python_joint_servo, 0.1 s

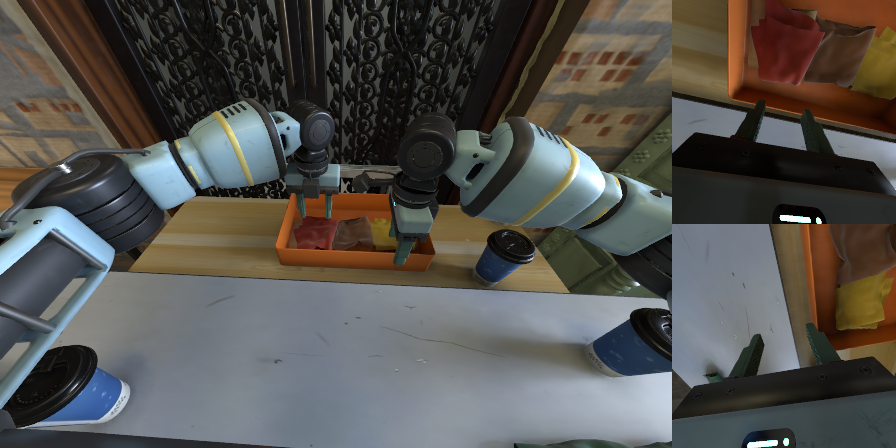R joints 116 28 -78 99 88 -100 -19, 506 -102 165, -1 0 -100, 100 0 -1, 60. L joints 119 13 -86 66 87 -94 53, 615 76 148, 1 1 -100, 1 -100 -1, 50. Torso joints 360. Base. Head 3 45. Camera 211 4 514, 71 4 -71, 5 -100 0
right.servo_j([2.018, 0.481, -1.368, 1.733, 1.530, -1.743, -0.335])
right.gripper.move(0.060)
left.servo_j([2.085, 0.230, -1.493, 1.149, 1.515, -1.637, 0.927])
left.gripper.move(0.050)
torso.move(0.360)
base.move(0.000, 0.000, 0.000)
head.move(0.054, 0.786)

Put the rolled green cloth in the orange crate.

left.servo_j([2.085, 0.243, -1.490, 1.174, 1.515, -1.640, 0.903])
left.gripper.move(0.054)
